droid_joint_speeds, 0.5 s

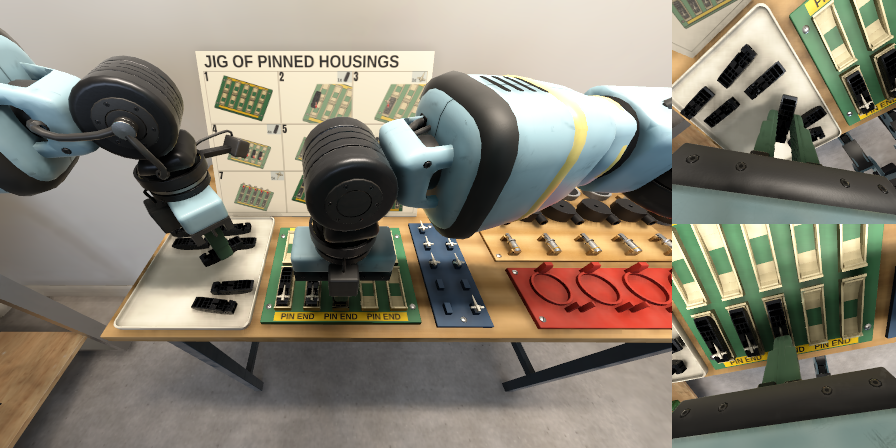R joints 137 16 -92 115 101 -86 98, 394 -7 34, 0 0 -100, 1 -100 0, 0. L joints 150 44 -105 118 -74 84 23, 458 183 62, 0 0 -100, -74 -67 0, 18. Torso joints 263. Base. Head 0 48. Camera 236 0 356, 67 0 -74, 0 -100 0

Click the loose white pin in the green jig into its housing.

[-0.02, 0.00, -0.02, 0.00, -0.03, 0.01, 0.00, 1.00, 0.01, -0.07, -0.01, -0.01, 0.01, -0.02, 0.53, 0.89, 0.000, 0.000, 0.000, 0.000, 0.00, 0.00]
